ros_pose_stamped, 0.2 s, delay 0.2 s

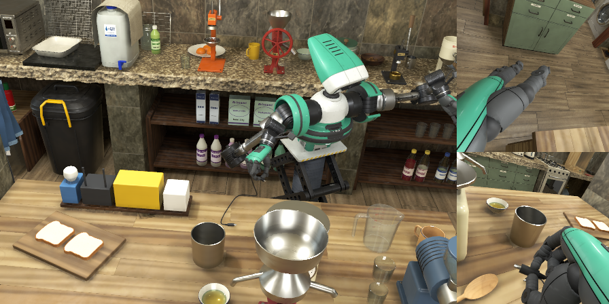R 358 -515 184, 38 -11 -92, 27 -94 22, 0, tips 17 36 106, 19 56 108, 6 45 62, -10 43 56, -22 42 51. L 501 287 334, 63 -51 -59, -38 -86 34, 48, tips 69 -87 87, 34 -144 97, 5 -157 98, -23 -148 94, -49 -123 83. Base. Camera 1586 -1233 1209, -76 36 -54, 41 91 3
right_pose: {position: {x: 0.3582, y: -0.5150, z: 0.1843}, orientation: {x: 0.967, y: 0.153, z: 0.184, w: 0.086}}
right_gripper: {position: 0.0000}
right_thumb: {thumb_x: 0.0173, thumb_y: 0.0355, thumb_z: 0.1059}
right_index: {index_x: 0.0187, index_y: 0.0555, index_z: 0.1075}
right_middle: {middle_x: 0.0062, middle_y: 0.0454, middle_z: 0.0623}
right_ring: {ring_x: -0.0100, ring_y: 0.0434, ring_z: 0.0558}
right_little: {little_x: -0.0217, little_y: 0.0417, little_z: 0.0508}
left_pose: {position: {x: 0.5007, y: 0.2872, z: 0.3340}, orientation: {x: 0.884, y: -0.109, z: 0.388, w: 0.238}}
left_gripper: {position: 0.0478}
left_thumb: {thumb_x: 0.0691, thumb_y: -0.0873, thumb_z: 0.0866}
left_index: {index_x: 0.0337, index_y: -0.1436, index_z: 0.0965}
left_middle: {middle_x: 0.0052, middle_y: -0.1566, middle_z: 0.0975}
left_ring: {ring_x: -0.0231, ring_y: -0.1476, ring_z: 0.0938}
left_little: {little_x: -0.0491, little_y: -0.1230, little_z: 0.0831}
base: {forward: 0.0000, left: 0.0000, turn_left: 0.000}

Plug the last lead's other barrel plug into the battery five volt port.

right_pose: {position: {x: 0.3090, y: -0.6036, z: 0.1979}, orientation: {x: 0.969, y: 0.082, z: 0.156, w: 0.171}}
right_gripper: {position: 0.0005}
right_thumb: {thumb_x: 0.0211, thumb_y: 0.0554, thumb_z: 0.0931}
right_index: {index_x: 0.0232, index_y: 0.0366, index_z: 0.0946}
right_middle: {middle_x: 0.0063, middle_y: 0.0454, middle_z: 0.0626}
right_ring: {ring_x: -0.0102, ring_y: 0.0437, ring_z: 0.0558}
right_little: {little_x: -0.0212, little_y: 0.0415, little_z: 0.0512}
left_pose: {position: {x: 0.5004, y: 0.2870, z: 0.3341}, orientation: {x: 0.884, y: -0.109, z: 0.388, w: 0.237}}
left_index: {index_x: 0.0341, index_y: -0.1458, index_z: 0.0933}
left_little: {little_x: -0.0494, little_y: -0.1239, little_z: 0.0817}
